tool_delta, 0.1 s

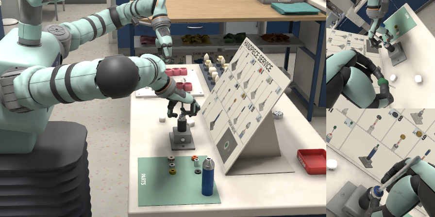R 58 562 1204, 0 98 21, 100 -1 6, 19, tips 14 18 91, 14 61 91, 5 37 62. L 2 458 1411, 0 100 0, -40 0 92, 4, tips 15 -27 90, 16 -48 92, 5 -38 54. Base. Camera 642, 0 40 91, 100 0 0

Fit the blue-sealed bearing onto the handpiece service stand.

R488500489500499500499t501500499i500500500m500500500 L500501500500500500496t500497499i500504498m500500500 B500500500
